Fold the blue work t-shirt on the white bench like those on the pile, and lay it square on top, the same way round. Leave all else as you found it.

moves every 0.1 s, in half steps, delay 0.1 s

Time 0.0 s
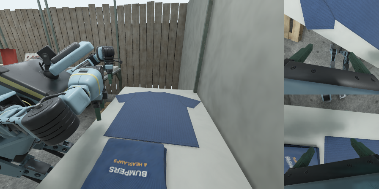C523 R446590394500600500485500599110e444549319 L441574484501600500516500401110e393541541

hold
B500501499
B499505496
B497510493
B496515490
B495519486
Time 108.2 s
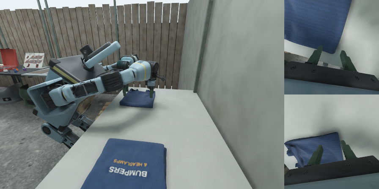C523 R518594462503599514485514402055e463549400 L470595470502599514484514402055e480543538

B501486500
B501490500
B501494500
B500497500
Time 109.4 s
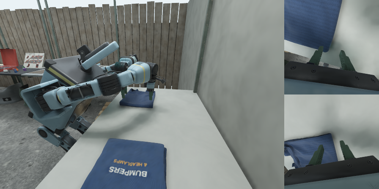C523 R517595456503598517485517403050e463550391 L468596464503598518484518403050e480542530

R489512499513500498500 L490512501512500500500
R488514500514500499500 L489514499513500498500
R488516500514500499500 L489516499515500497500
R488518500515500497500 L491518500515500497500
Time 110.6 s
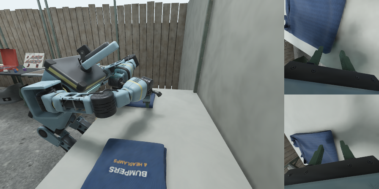C523 R512609456508586551487552415050e461565368 L464610464508586551486552416050e479541508

R500520504515500497500 L500522504514500496500
R500520504513500498500 L501520503513502498500
R501516503512502500500 L499518502512502500500e496504475
R501514503510500499500 L501516503510500499500e492494477
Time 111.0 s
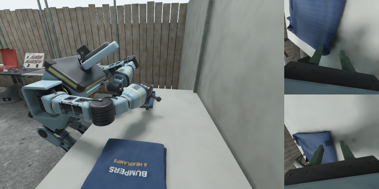C523 R512613457510580559487560421050e460571364 L463614465510580560486560421050e479543501

R498512503508500498500 L501512503508500498500e491492479
R500508504507500499500 L499508502505500498500e492494482
R502504501504500500500 L499504502503500499500e494494490
hold
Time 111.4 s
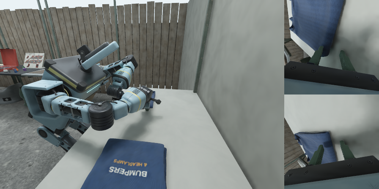C523 R512615458510577563488564424049e459574363 L464616465511577563488564424050e477541498

R500502500
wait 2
R501502503 L502502505
R501502507 L502502508
R502502513 L502502513
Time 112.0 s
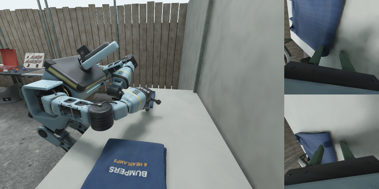C523 R512615458510577563488564424050e459574363 L464616466511577563487564424050e477541499

R504502518 L502502517
R503502520 L503502520
R503502520 L504502521
R504502521 L506502522
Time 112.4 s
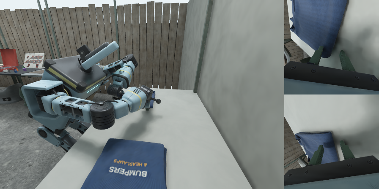C523 R512615461510577563488564424050e460574366 L464616469511577563487564424050e478540502

R504502521 L504502521
R503502523 L504502521
R504502521 L504502521
R504502518 L504502521
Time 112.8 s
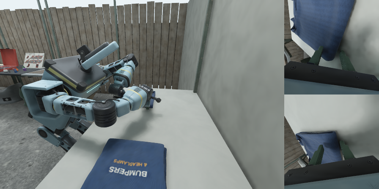C523 R513615464510577563487564424050e461574369 L465616472511577563487564424050e478540505

R502502517 L505502516
R504502514 L504502514
R503502511 L501502510
L501502507
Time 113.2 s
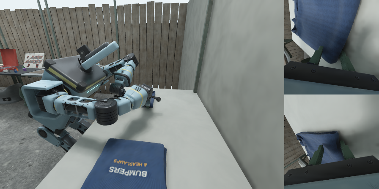C523 R513615468510577563487564424050e462574372 L465616476511577563487564424050e479539508

hold
hold
hold
R501502503502500501496 L501502503502498501493
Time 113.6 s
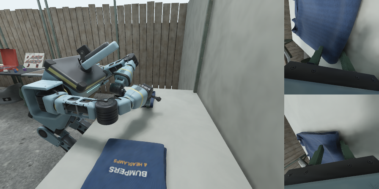C523 R513615468510577563488564424050e462574372 L465616476511577563487564424050e479539508

R501504503502500501492 L501504503
L502504501500500500497
R500502500501500498494 L501502498500500500492
L498502499
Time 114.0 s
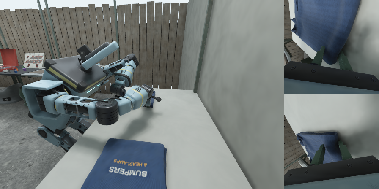C523 R513616469510577564488564424036e462574372 L465617477510577563488564424035e479540508

R501502498500500500497 L498504499500500500497
R501502498
R500502500500500500496 L500502500500500500496
R500502500 L500504500
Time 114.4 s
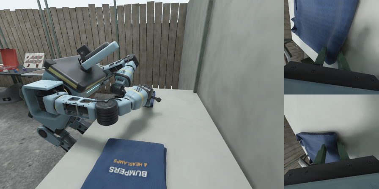C523 R513616468510577563487564424029e462575372 L465617476510577563488564424029e479540508

R500504500500500500496 L500504500500500500496
hold
R500502500500500500495 L500502500500500500496
R500502500 L501504498
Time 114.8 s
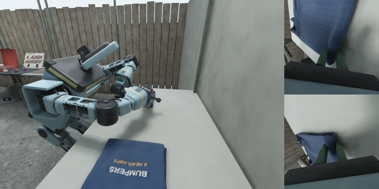C523 R513617468510577563488564424021e462575372 L465618476510577563488564424021e479541508

R501504498500500500496 L500504496500500500495
R500504496
R500504496500500500495 L499504497500500500495
R499504497 L499504497
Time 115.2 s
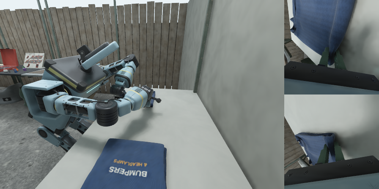C523 R513617468510577564488564424014e462575371 L465619476510577563488564424014e479541507

R499504497500500500495 L499504497500500500495
R499504497 L499504497
R499506497 L500504496
hold
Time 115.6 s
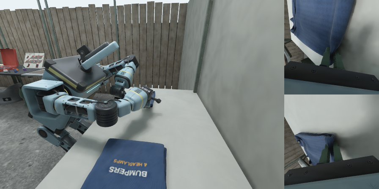C523 R513618467510576564488565425012e462576371 L465619475510576564488565425012e479542506

hold
R501502498499500502494 L500502500498500499494
R501502498499500502494 L500502500498500499494
R499504497498500499495 L498504499500500500495
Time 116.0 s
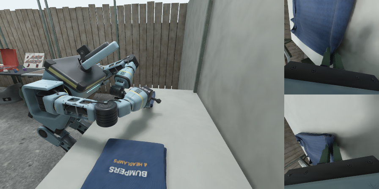C523 R513618467510576564488565425010e462576371 L465619475511576564488565425010e479542506

R499506497498500499495 L499504497499500502495
R501506498499500502495 L501506498497500501495
hold
R500506500497500501500 L500504500
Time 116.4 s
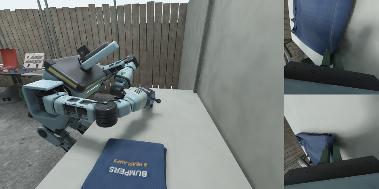C523 R513618467510576564488565425009e462576371 L465619475511576564488565425009e479542505

hold
hold
hold
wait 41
R499502497495500502500 L501500498495500502500
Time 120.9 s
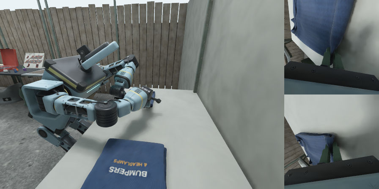C523 R513618467511576564488565425009e462576371 L465619475511576564488565425009e479542506

R500496496492500502500 L499496497492500502500
R501490494490500501500 L498490495490500501500
R499486493490500501500 L499486493490500501500
R499482490487500502500 L499482490487500502500
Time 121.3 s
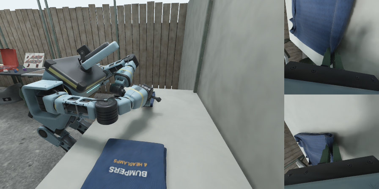C523 R513616466510580559487560421008e462572372 L465617474510580559487560421008e479540509

R498478487486500504500 L497478489486500504500e494480522
R497476485485500503500 L497474485485500503500
R497474480483500502500 L497474480485500503500
R498474476483500502500 L495474476485500503500
